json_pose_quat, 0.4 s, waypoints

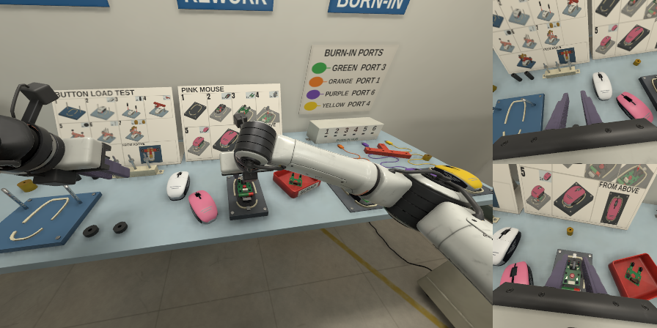R 564 9 63, 63 9 -77, 15 -99 0, 36. L 475 325 139, 64 9 -76, 15 -99 0, 30. Base. Head 0 36. Camera 157 0 398, 81 0 -59, 0 -100 0
{"right": {"position": [0.564, 0.009, 0.063], "rotation": [0.024, -0.939, -0.072, -0.337], "gripper": 0.036}, "left": {"position": [0.475, 0.325, 0.139], "rotation": [0.024, -0.936, -0.069, -0.345], "gripper": 0.030}, "base": [0.000, 0.000, 0.000], "head": [0.000, 0.628]}

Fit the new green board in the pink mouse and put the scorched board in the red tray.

{"right": {"position": [0.558, 0.020, 0.082], "rotation": [0.023, -0.939, -0.072, -0.336], "gripper": 0.084}, "left": {"position": [0.475, 0.324, 0.139], "rotation": [0.029, -0.935, -0.072, -0.346]}, "head": [0.000, 0.626]}
